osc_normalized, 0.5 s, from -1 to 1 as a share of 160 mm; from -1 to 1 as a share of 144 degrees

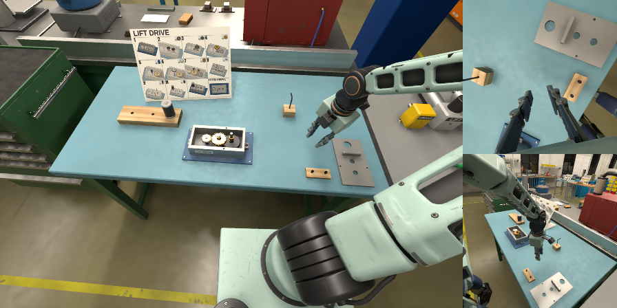R 445 -159 105, 16 3 -99, -82 -56 -15, 38. Base. Camera -10 137 692, 54 2 -84, 3 -100 0

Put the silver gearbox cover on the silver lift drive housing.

[-0.042, -0.824, -0.152, 0.012, 0.049, -0.192, 0.40, 0.000, 0.000, 0.000]
